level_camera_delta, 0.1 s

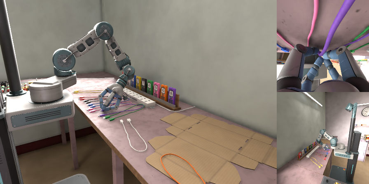R -190 387 938, -52 66 -55, 19 -53 -82, 24, tips 0 -28 157, 12 0 149, 0 14 153, -10 0 150. Base. Camera 416, 0 30 95, 100 -1 0

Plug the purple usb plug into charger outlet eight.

R499487500507500493502t500497501i497500498m500499500r500500500
